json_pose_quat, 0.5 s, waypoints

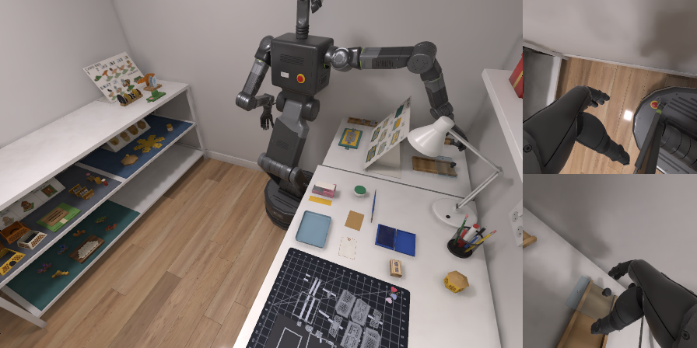R 191 -784 880, -3 0 -100, 30 -95 0, 92, tips 15 -7 124, 23 100 125, 7 101 125, -10 40 66, -22 39 59. L 68 298 689, -29 -45 -85, -34 -78 53, 96, tips 15 12 123, 21 -106 124, 4 -106 125, -13 -107 122, -28 -104 102. Base. Camera -1214 -748 1710, 55 50 -67, 63 -77 -6
{"right": {"position": [0.191, -0.784, 0.880], "rotation": [0.000, -0.989, -0.150, 0.013], "gripper": 0.092, "thumb": [0.015, -0.007, 0.124], "index": [0.023, 0.100, 0.125], "middle": [0.007, 0.101, 0.125], "ring": [-0.010, 0.040, 0.066], "little": [-0.022, 0.039, 0.059]}, "left": {"position": [0.068, 0.298, 0.689], "rotation": [0.260, 0.938, -0.208, -0.098], "gripper": 0.096, "thumb": [0.015, 0.012, 0.123], "index": [0.021, -0.106, 0.124], "middle": [0.004, -0.106, 0.125], "ring": [-0.013, -0.107, 0.122], "little": [-0.028, -0.104, 0.102]}, "base": [0.000, 0.000, 0.000]}

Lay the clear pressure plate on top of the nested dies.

{"right": {"position": [0.159, -0.811, 0.822], "rotation": [-0.005, -0.987, -0.162, -0.001], "little": [-0.021, 0.039, 0.059]}}
